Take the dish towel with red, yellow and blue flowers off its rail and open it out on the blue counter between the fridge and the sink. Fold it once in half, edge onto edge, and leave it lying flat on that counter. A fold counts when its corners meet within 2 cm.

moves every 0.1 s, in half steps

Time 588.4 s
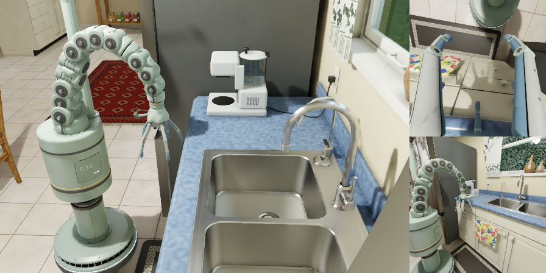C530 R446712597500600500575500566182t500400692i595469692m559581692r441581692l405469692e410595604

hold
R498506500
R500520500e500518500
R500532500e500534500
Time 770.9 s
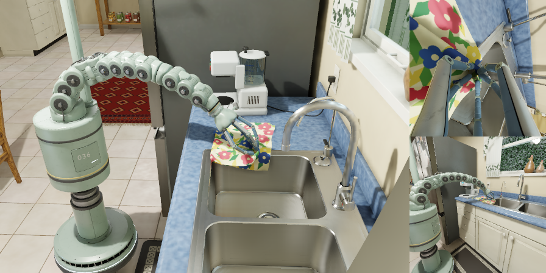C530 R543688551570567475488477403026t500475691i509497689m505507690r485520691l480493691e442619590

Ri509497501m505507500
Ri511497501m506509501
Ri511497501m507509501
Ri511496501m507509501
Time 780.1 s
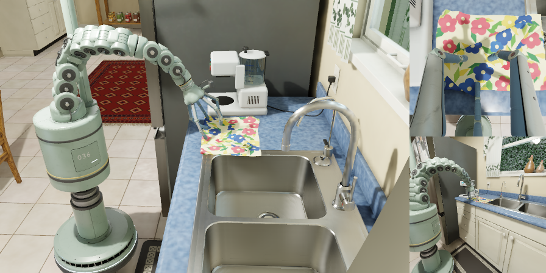C530 R503686602549587498427540445103t500452692i546485692m556577691r483524691l409470692e418595597

R478460533500488506500
R483476527500490506500
R493492512
hold
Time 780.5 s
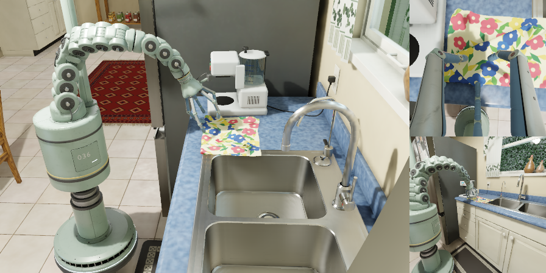C530 R500682607547588501429538440103t500452692i546485692m556577691r483524691l409470692e416591599

hold
hold
Rm494492502r492511501l507502501
Rm489485504l517506504
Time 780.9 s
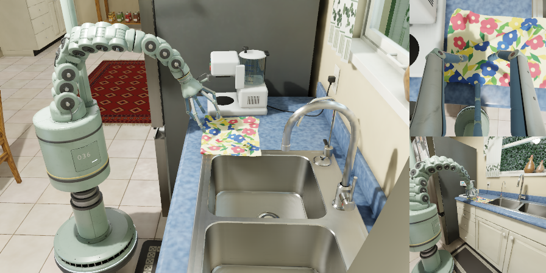C530 R500682607547588501429538440104t500452692i546485692m552572693r478530692l413472693e416591599

Rm489485504r492511501l517506504
Rm489485503r493510500l517506503
Rm489485502r494508499l517506502
Rm489485501l517506502
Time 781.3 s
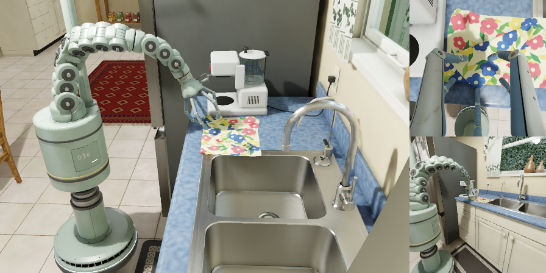C530 R500682607547588501429538440098t500452692i546485692m539554696r470541692l434479697e416591599

Rm490486500l517506501
Rm492489499l512504500
Rm494492499l508503499
Rm496494498l505502498
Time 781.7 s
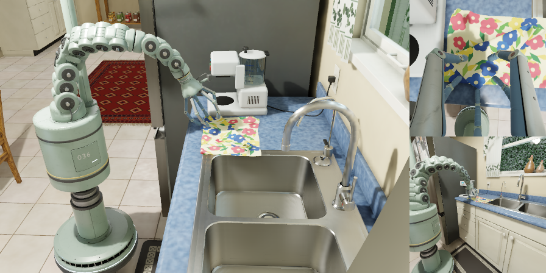C530 R500682607547588501429538440086t500452692i546485692m527537696r469543691l453485697e416591599

Rm496495498l505502498
Rm497496498l505502498
Rm497496498l505502498
R500506500m497496498l505502498
R502516498l505502498
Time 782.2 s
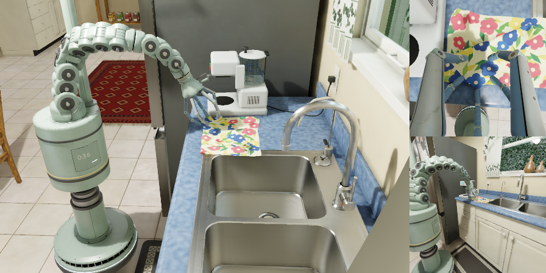C530 R500682607547588501429538440081t500452692i546485692m522531692r469543691l461487694e416591599

R502526496l504501498
R502528496
R502522498
R500512500
